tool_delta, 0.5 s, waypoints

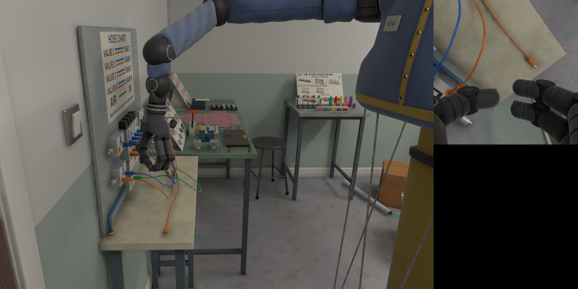R -202 412 980, -11 99 -11, 72 0 -70, 14, tips 0 -19 158, 15 18 160, -15 17 160. Base. Camera 606, 0 32 95, 100 -1 0

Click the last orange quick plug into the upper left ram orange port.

R516552623488498431499t500500500i500501500m500500500 B500500500
